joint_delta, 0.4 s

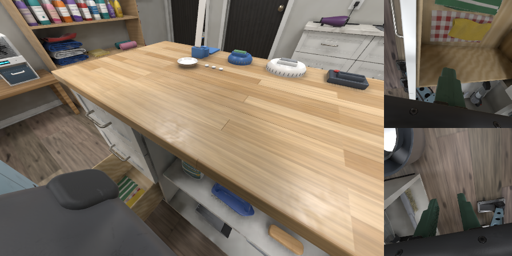R joints 11 121 -43 136 30 -23 -6, 240 -459 499, 0 -1 -100, -100 0 0, 31. L joints 39 103 -106 100 -126 -45 116, 70 548 456, 31 -36 -88, 94 1 33, 0. Torso joints 151. Base. Head 35 44. Camera 266 47 1041, 59 41 -69, 57 -82 0

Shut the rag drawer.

L477392340449715255257500 B500500500 E500500
